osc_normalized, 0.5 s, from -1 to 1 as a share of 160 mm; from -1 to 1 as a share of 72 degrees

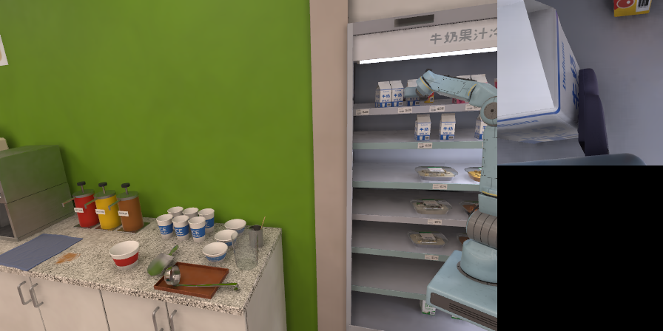R 444 -368 663, 46 -82 -34, -87 -48 -1, 58. Base. Camera -117 1254 777, 73 -64 -25, -67 -74 -8

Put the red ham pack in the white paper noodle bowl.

[-0.052, 0.066, 0.023, -0.008, 0.003, 0.001, -0.77, 0.000, 0.000, 0.000]
